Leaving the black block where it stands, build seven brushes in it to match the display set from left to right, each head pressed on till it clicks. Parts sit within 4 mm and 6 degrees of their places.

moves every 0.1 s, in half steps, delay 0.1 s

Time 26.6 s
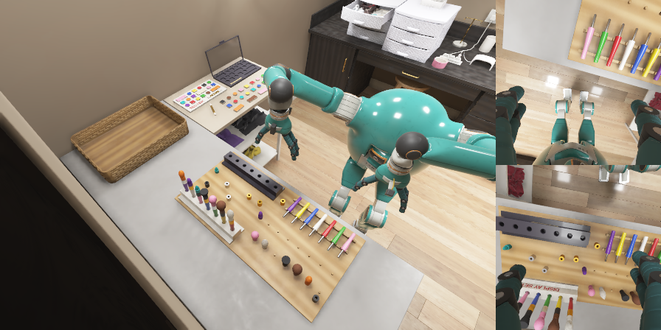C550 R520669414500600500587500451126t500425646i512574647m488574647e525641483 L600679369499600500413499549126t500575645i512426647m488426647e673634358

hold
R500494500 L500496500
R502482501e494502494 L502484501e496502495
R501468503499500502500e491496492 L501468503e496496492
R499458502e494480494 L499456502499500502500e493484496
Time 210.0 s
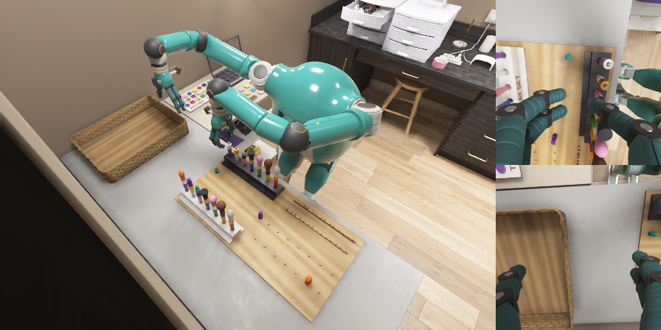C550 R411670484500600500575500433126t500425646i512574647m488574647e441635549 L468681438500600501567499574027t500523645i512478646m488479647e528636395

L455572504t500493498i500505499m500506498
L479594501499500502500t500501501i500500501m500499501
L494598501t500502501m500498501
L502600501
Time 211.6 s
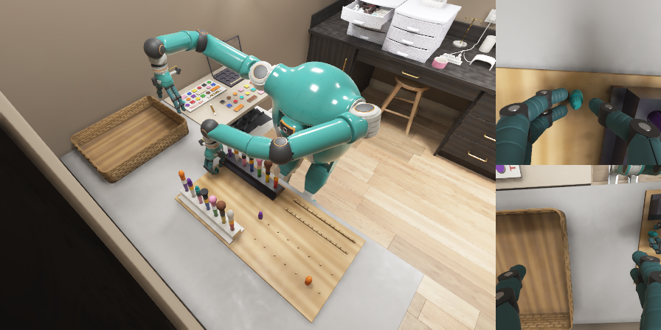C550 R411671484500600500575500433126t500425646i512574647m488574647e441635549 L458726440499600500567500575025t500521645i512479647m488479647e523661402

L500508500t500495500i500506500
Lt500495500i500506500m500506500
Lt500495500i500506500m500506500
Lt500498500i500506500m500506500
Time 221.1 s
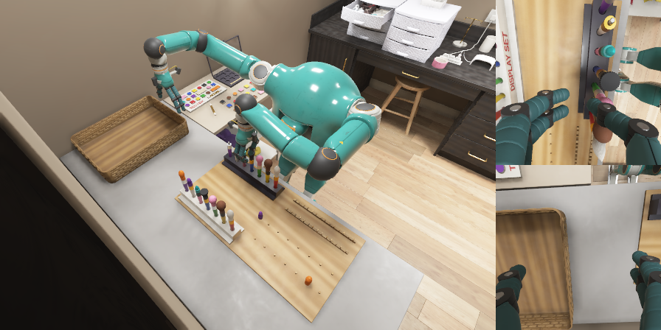C550 R411671484500600500575500433126t500425646i512574647m488574647e441635549 L494686419499600501567500574023t500520645i512480647m488480647e549642369

L530554411
L530556411
L528558414
L527564418
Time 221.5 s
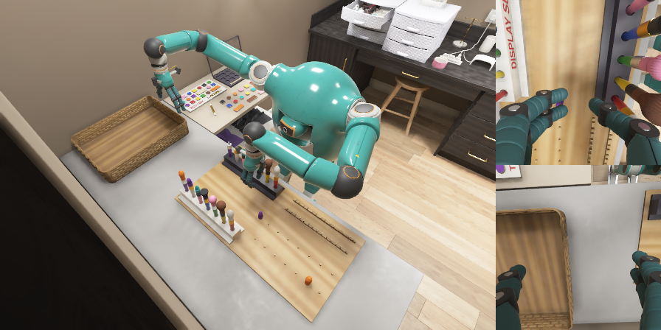C550 R411671484500600500575500433126t500425646i512574647m488574647e441635549 L501698399499600501567500574025t500521646i512479647m488479647e564649359

L525568427
L517566449
L509562474
L503538490498500499500
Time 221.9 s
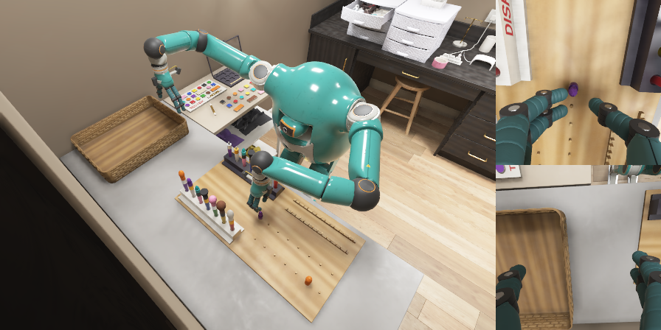C550 R411670484500600500575500433126t500425646i512574647m488574647e441635549 L506713383499600501567500575025t500521646i512479647m488479647e575656355

hold
L500500500
hold
L500504500
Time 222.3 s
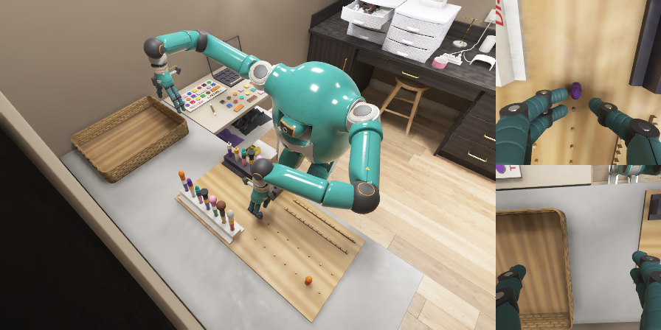C550 R411670484500600500575500433126t500425646i512574647m488574647e441635549 L506717382500600500567500574025t500521646i512479647m488479647e576659355

L500526500
L500548500500500503500
L500552500
L500540500t500495500i500505500m500504500
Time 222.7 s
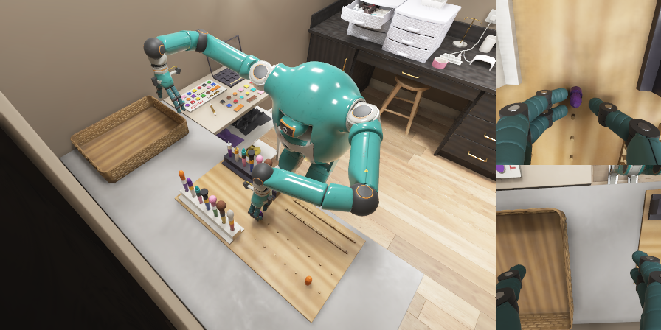C550 R411671484500600500575500433126t500425646i512574647m488574647e441635549 L506724382499600500567501575025t500521646i512479647m488479647e576662355

L499522502i500506500m500505500
L500510500t500495500i500506500m500505500
Lt500495500i500506500m500505500
L500500500t500495500i500506500m500505500
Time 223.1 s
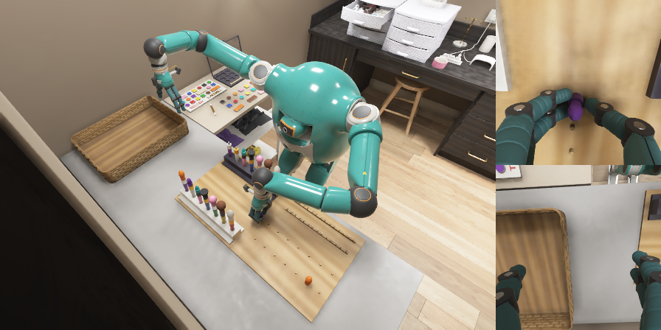C550 R411671484500600500575500433126t500425646i512574647m488574647e441635549 L506729382499600500567501574015t500516646i512485647m488484647e576665355

Lt500497500i500506500m500505500
Lt500495498i500505498m500503499
L500498500t500486494i500511495m500510496
L500488500t500478488i500517491m500516492
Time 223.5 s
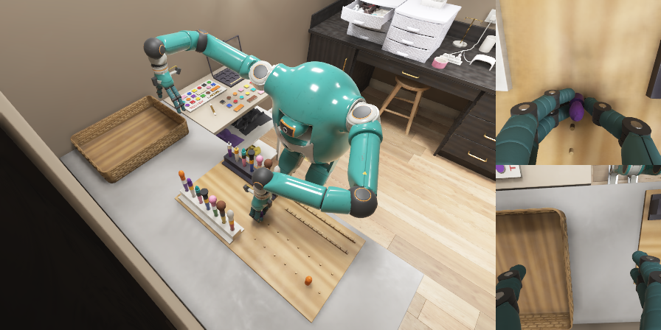C550 R411671484500600500575500433126t500425646i512574647m488574647e441635549 L506729382499600500567501575010t500514646i512488647m488487647e577665355

L500472500t500476487i500518491m500518492
L499446502i500518492m500518492e498464499
L498422506t500477488i500518492
L489410522
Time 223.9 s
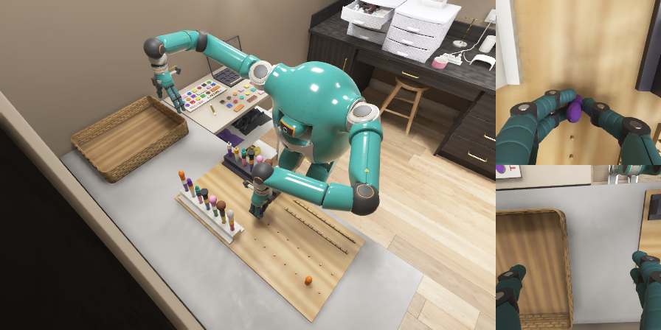C550 R411670484500600500575500433126t500425646i512574647m488574647e441635549 L506720382498600500567501575006t500512644i512489646m488488646e577661355

L483412543500500500500
L475422565499500502500
L470436579
L466448588
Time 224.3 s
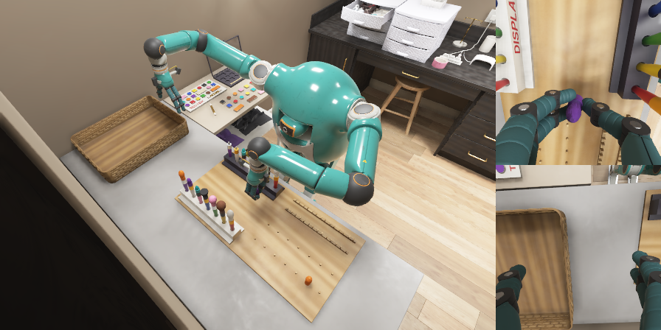C550 R411671484500600500575500433126t500425646i512574647m488574647e441635549 L502702393497600499567502574006t500511644i512489646m488488646e570651357

L463458591499500502500
L463464594
L463464597
L463466597
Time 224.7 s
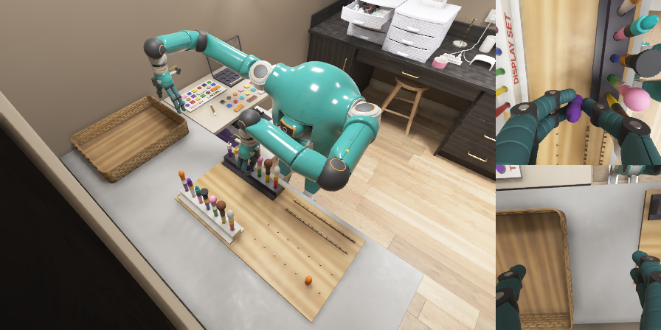C550 R411671484500600500575500433126t500425646i512574647m488574647e441635549 L494692414497600499567503574006t500511644i512489646m488488646e554646365

L462468596500500503500
L462472596e437470567
L465482596e441474571
L467508590
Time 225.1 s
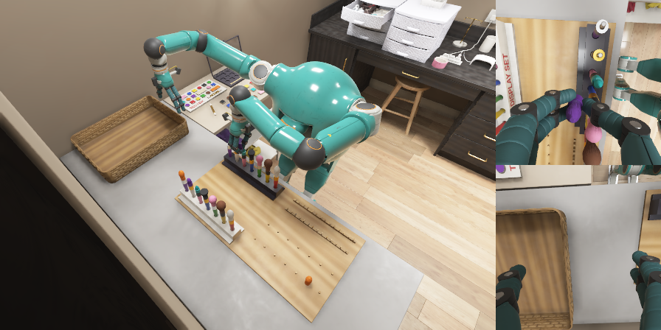C550 R411671484500600500575500433126t500425646i512574647m488574647e441635549 L486686436496600498567504574006t500511644i512489646m488488646e539640379

L471532575500500503500
L484548541
L495546512
L502530501
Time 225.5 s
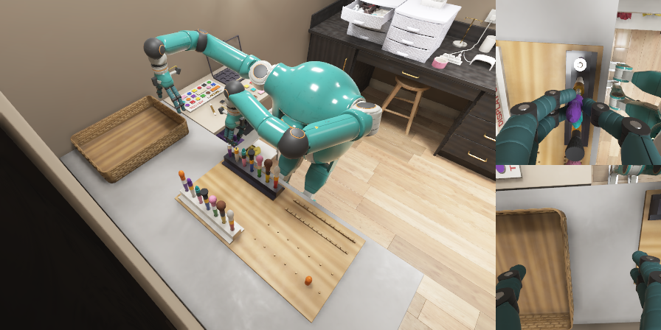C550 R411671484500600500575500433126t500425646i512574647m488574647e441635549 L481693449496600498567504574006t500511644i512489646m488488646e530641391

hold
hold
hold
L500504500496500507500
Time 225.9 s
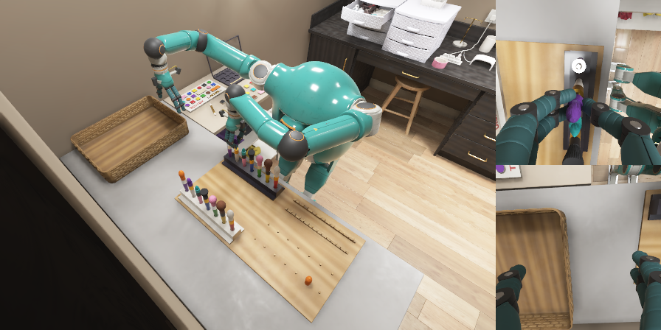C550 R411671484500600500575500433126t500425646i512574647m488574647e441635549 L481695449495600498567504574006t500511644i512489646m488488646e529643391

L500506500494500513500t500479489m500519491
L500506500497500510500
L501506498
L500508500
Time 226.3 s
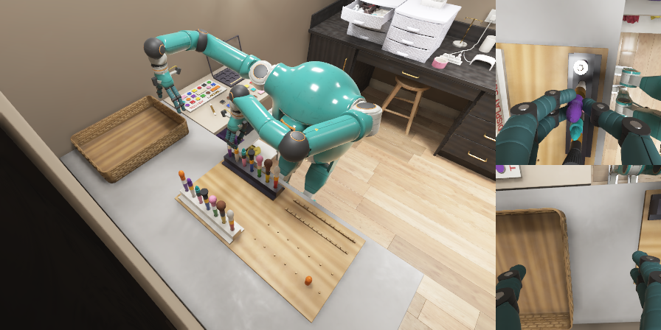C550 R411670484500600500575500433126t500425646i512574647m488574647e441635549 L481696449488599496566511574006t500512644i512489646m488488646e530643390

L500508500
L500508500
L500508500
hold
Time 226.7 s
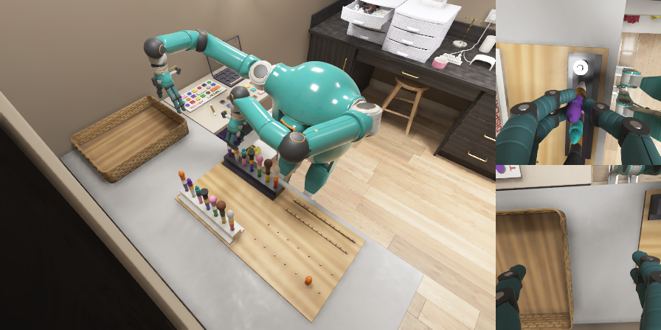C550 R411670484500600500575500433126t500425646i512574647m488574647e441635549 L481698449488599496566511574006t500511644i512489646m488488646e530643389

hold
L500502500
L500496500
L498490499
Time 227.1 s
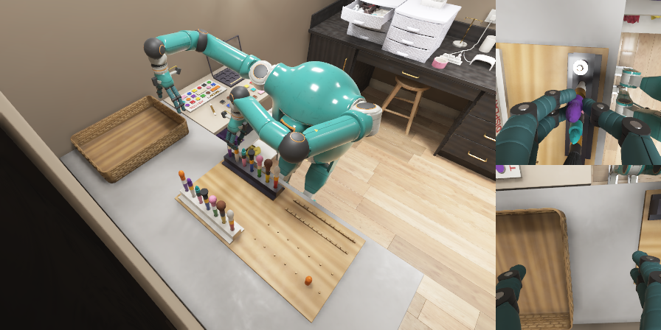C550 R411671484500600500575500433126t500425646i512574647m488574647e441635549 L481698449489599496566510574006t500511644i512489646m488488646e530643389

L498486499
L500490500
hold
hold
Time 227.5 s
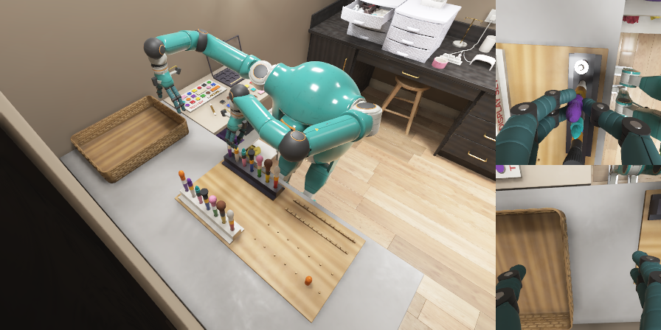C550 R411671484500600500575500433126t500425646i512574647m488574647e441635549 L481696449489599496566510574006t500511644i512489646m488488646e530642390

hold
L502502501
L502504501
L502506501498500499500
L502508501
L500508500
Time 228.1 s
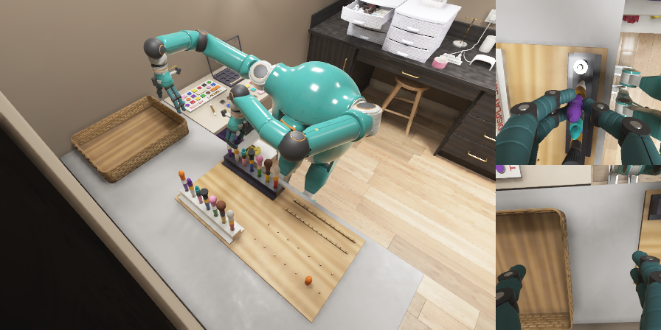C550 R411671484500600500575500433126t500425646i512574647m488574647e441635549 L481696449489599496566511574006t500511644i512489646m488488646e530642390

L500508500
L500508500
L500508500
hold
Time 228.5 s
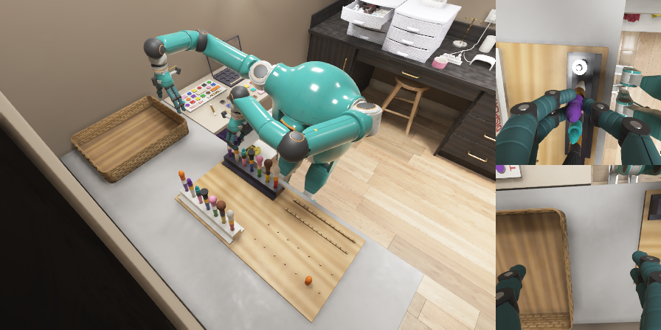C550 R411671484500600500575500433126t500425646i512574647m488574647e441635549 L481698449489599495566511574006t500511644i512489646m488488646e530643390

hold
L500506500501500498500
L501508498500500497500
L501512498500500497500
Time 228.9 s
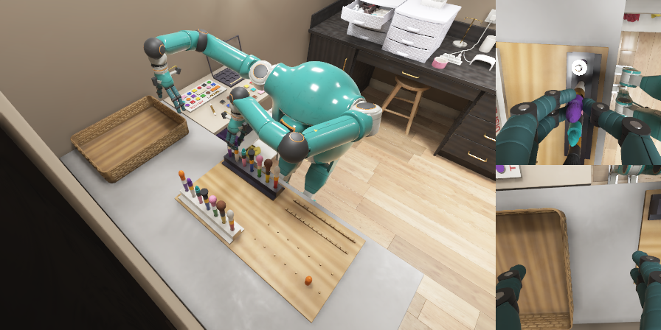C550 R411670484500600500575500433126t500425646i512574647m488574647e441635549 L481699449490599496566510574006t500511644i512489646m488488646e530644390

L500514500
L500516500
L500516500
L501516498
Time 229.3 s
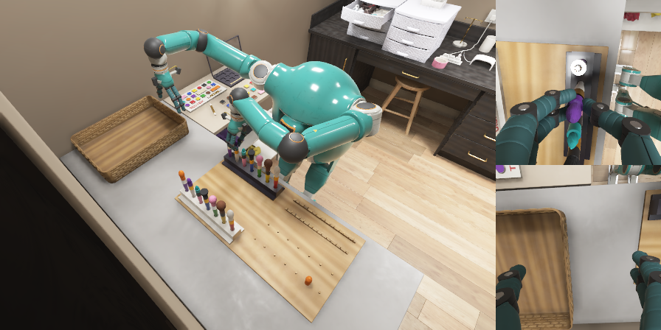C550 R411670484500600500575500433126t500425646i512574647m488574647e441635549 L481700449490599496566510574005t500511644i512489646m488488646e530644390

hold
hold
hold
L500506497501500498500t500489495i500510496m500509496
L500500497t500499500i500501500m500501500
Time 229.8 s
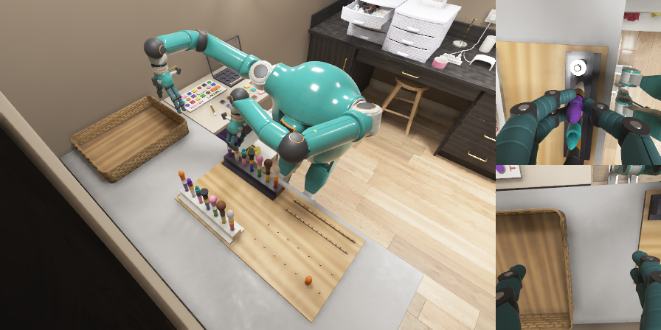C550 R411671484500600500575500433126t500425646i512574647m488574647e441635549 L482700449490599496566510574005t500511644i512489646m488488645e530645390

L498500499t500501500i500499500m500499500
L500500500t500502500i500497500m500498500
Lt500503500i500497500m500497500
L500504500t500508500i500491500m500492500
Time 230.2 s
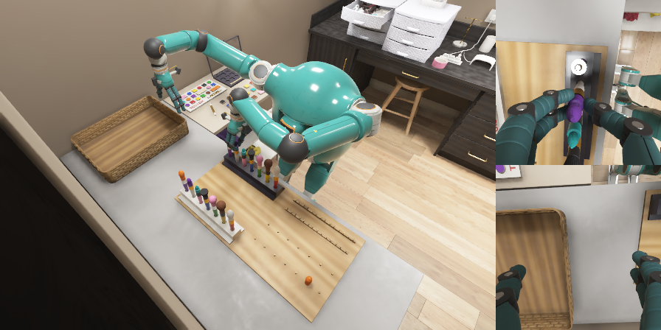C550 R411671484500600500575500433126t500425646i512574647m488574647e441635549 L482700449491599496566509574011t500514645i512486647m488486646e530645390

L498516499503500497500t500511500i500488499m500489500
L498532499504500493500t500508501i500492500m500492501
L498544499504500493500
L498550499504500493500m500499500
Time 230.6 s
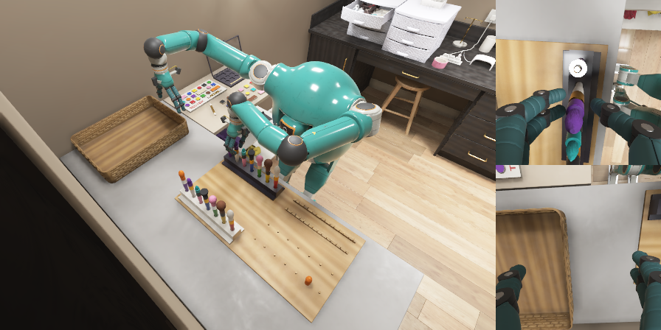C550 R411670484500600500575500433126t500425646i512574647m488574647e441635549 L481704449494600498566505575031t500524645i512476646m488476646e529647390

L497546497504500493500
L498540499502500494500
L498530499
L500524500501500498500
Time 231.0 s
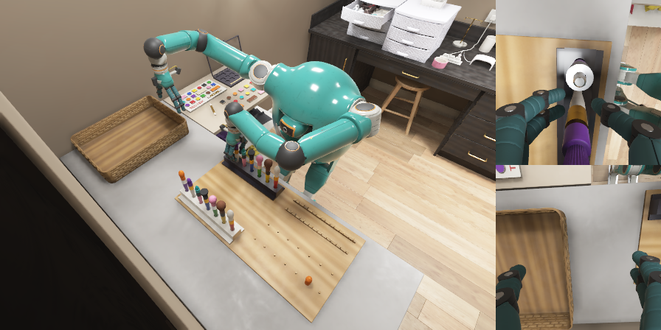C550 R411670484500600500575500433126t500425646i512574647m488574647e441635549 L481714448499600500566501575032t500525646i512476647m488476646e529653390

L500518500
L500518500
L500524500
L501528498
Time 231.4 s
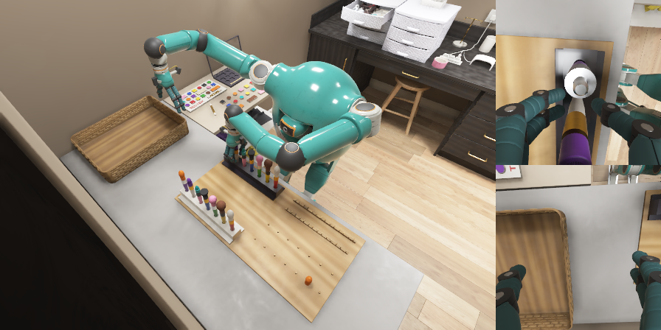C550 R411670484500600500575500433126t500425646i512574647m488574647e441635549 L481716449499600501567500575032t500525646i512476647m488476646e529655390

L501528498
L503528500
hold
L503528497
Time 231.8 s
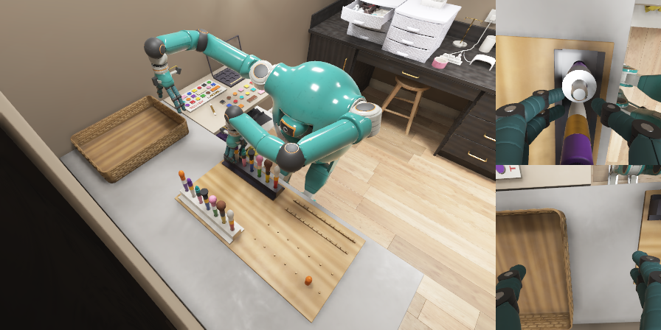C550 R412670484500600500575500433126t500425646i512574647m488574647e441635549 L481717449498600501566501575032t500525646i512476647m488476646e529656390

hold
hold
L503496497
L503462497
L498422499
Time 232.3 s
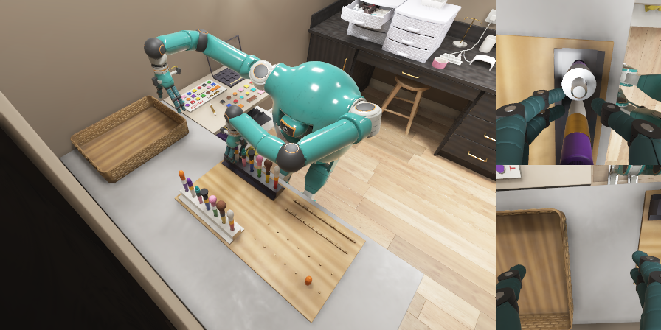C550 R411671484500600500575500433126t500425646i512574647m488574647e441635549 L481716448499600501567500575032t500525646i512476647m488476646e529656390

L500398497
L506396487
L513404475t500499500
L524420452t500494498i500504499m500503499
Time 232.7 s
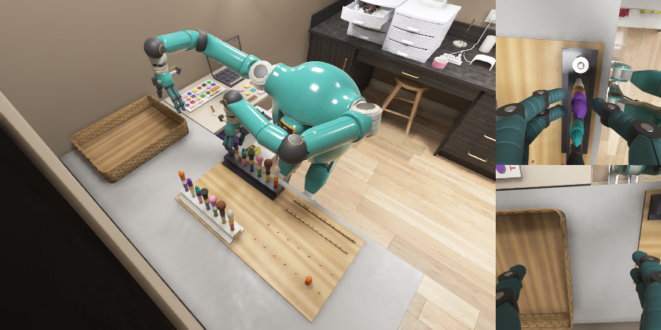C550 R411670484500600500575500433126t500425646i512574647m488574647e441635549 L481699448499600500567500575032t500525646i512476647m488476646e530645390

L533440432t500499500i500502500m500502500
L541470417t500493498i500505499m500505499
L546496411t500502501i500500501m500500501
L545514408
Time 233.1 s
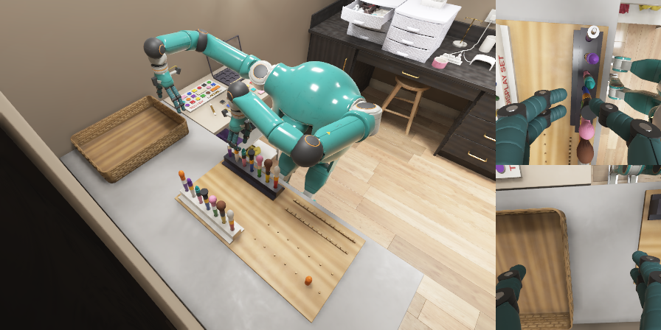C550 R411670484500600500575500433126t500425646i512574647m488574647e441635549 L488683433499600501567500575026t500521645i512479646m488478646e539638379

L545522408
L546526411i500499500
L546526411
L546526411
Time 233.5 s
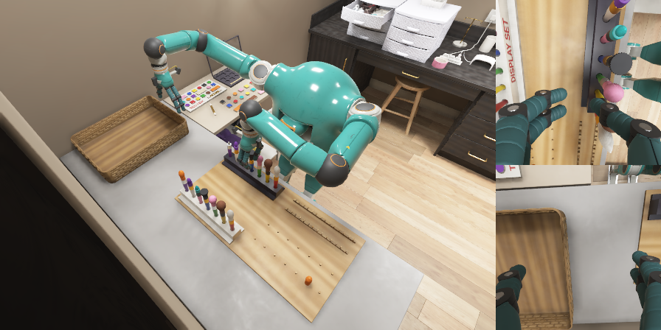C550 R411670484500600500575500433126t500425646i512574647m488574647e441635549 L498687413499600501567500575028t500523646i512478647m488478647e555643365

L544526409e580512463
L544526409
L546526411
L546526411
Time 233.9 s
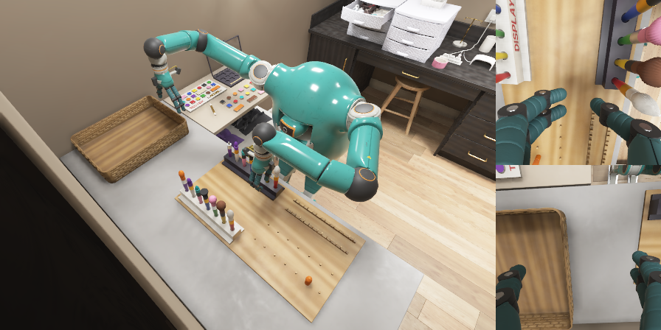C550 R411671484500600500575500433126t500425646i512574647m488574647e441635549 L508693392499600500567500575029t500523646i512478647m488478647e573647356

L544526409
L544526409
L546526411
L546526411
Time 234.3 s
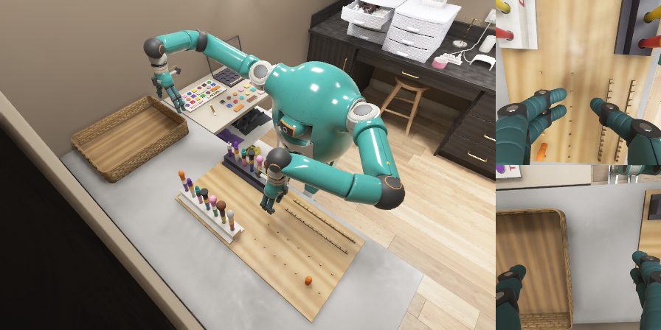C550 R411670484500600500575500433126t500425646i512574647m488574647e441635549 L518699372499600500567500575029t500523646i512478647m488478647e590650352

L544526409
L544526409e553498502
L546526411
L546526411
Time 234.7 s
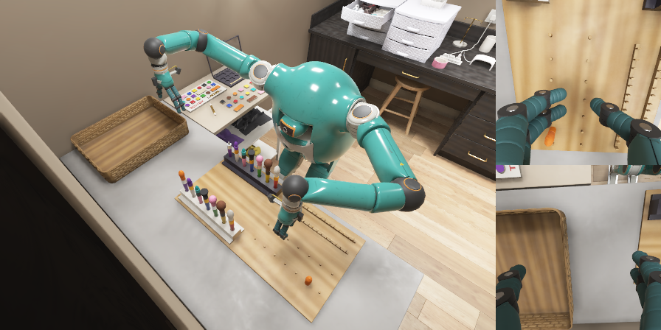C550 R411671484500600500575500433126t500425646i512574647m488574647e441635549 L528704352499600500567500575029t500523646i512478647m488478647e603651352

L546526411
L544526412
L543528414
L536528429
